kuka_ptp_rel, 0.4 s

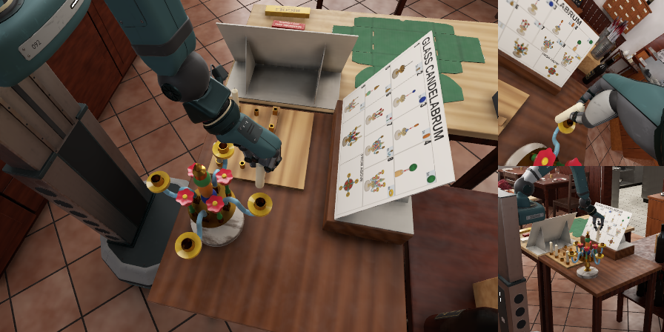R joints 11 47 120 -23 0, 558 -81 294, -1 1 -100, 98 -20 -1, 6, tips 16 33 124, 16 64 125, 6 44 63. Torso joints 931. Base. Camera 624 -380 799, -15 50 -86, 98 21 -5

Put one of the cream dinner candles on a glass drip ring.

PTP_REL {A1 3.08, A2 0.62, A3 -2.48, A4 1.64, A5 -0.16}
GRIP(0.0)
